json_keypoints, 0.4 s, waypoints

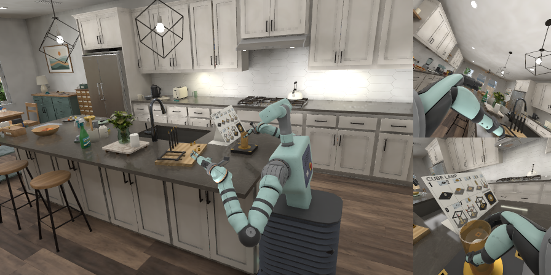R 494 -530 125, 77 21 -61, 25 -97 -1, 53, tips 13 5 104, 20 70 105, 5 70 105. L 441 245 261, 53 -84 -6, -78 -47 -42, 81, tips 13 10 103, 18 -89 104, 3 -89 105. Base. Camera -222 1365 786, 47 -83 -31, -88 -47 -6
{"right": {"points": [402.1, -554.2, 198.0, 484.8, -494.3, 125.2, 503.2, -564.8, 124.5], "thumb": [12.6, 4.7, 104.1], "index": [20.1, 70.0, 105.2], "middle": [4.8, 70.3, 105.0]}, "left": {"points": [377.0, 346.7, 268.4, 401.8, 222.1, 240.3, 480.3, 268.9, 282.2], "thumb": [12.7, 10.3, 103.3], "index": [17.8, -89.0, 104.3], "middle": [3.4, -89.5, 105.3]}, "base": [0.0, 0.0, 0.000]}

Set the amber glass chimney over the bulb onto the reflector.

{"right": {"points": [401.9, -554.5, 192.1, 486.7, -502.9, 119.2, 500.8, -556.9, 118.7], "thumb": [12.8, 13.3, 104.1], "index": [19.9, 65.5, 105.1], "middle": [5.0, 66.4, 105.0]}, "left": {"points": [377.1, 346.8, 268.3, 401.9, 222.2, 240.2, 480.5, 269.0, 282.1]}, "base": [0.0, -0.1, 0.000]}
